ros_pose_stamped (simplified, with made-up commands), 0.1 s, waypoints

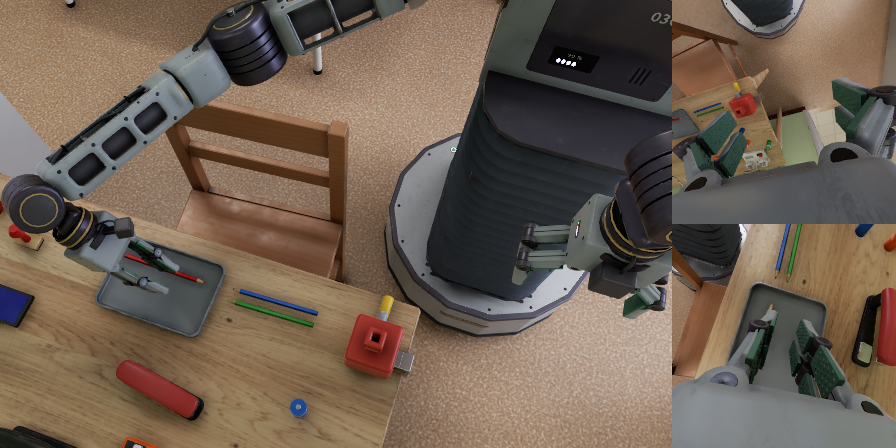R 588 -592 63, 0 60 -80, 100 0 0, 28. L 508 -11 360, 0 0 -100, 0 100 0, 112. Camera 794 -199 987, -39 -13 -91, -32 95 0
right_pose: {position: {x: 0.5878, y: -0.5924, z: 0.0626}, orientation: {x: -0.672, y: -0.671, z: -0.222, w: 0.221}}
right_gripper: {position: 0.0281}
left_pose: {position: {x: 0.5076, y: -0.0108, z: 0.3600}, orientation: {x: 0.000, y: -1.000, z: -0.001, w: 0.001}}
left_gripper: {position: 0.1120}

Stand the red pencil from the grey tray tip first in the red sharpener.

right_pose: {position: {x: 0.5791, y: -0.5950, z: 0.0706}, orientation: {x: -0.670, y: -0.673, z: -0.223, w: 0.218}}
left_pose: {position: {x: 0.5077, y: -0.0104, z: 0.3600}, orientation: {x: 0.000, y: -1.000, z: -0.001, w: 0.001}}
